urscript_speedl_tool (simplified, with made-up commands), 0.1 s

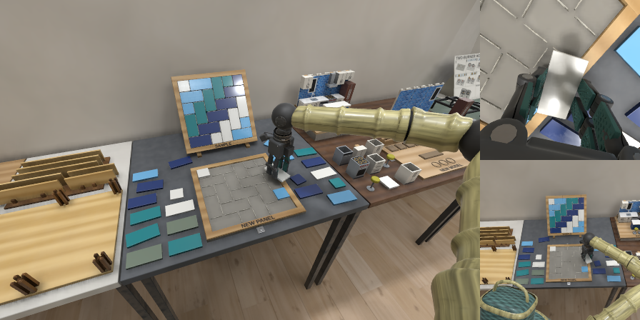R 148 565 642, 0 100 0, 77 0 64, 47. Base. Camera 623, 0 63 78, 100 0 0

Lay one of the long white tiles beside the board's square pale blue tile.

speedl(in_tool([-0.009, -0.059, 0.021, -0.02, -0.01, 0.72]), a=5)
rq_move(169)
set_base([0.000, 0.000, 0.00])
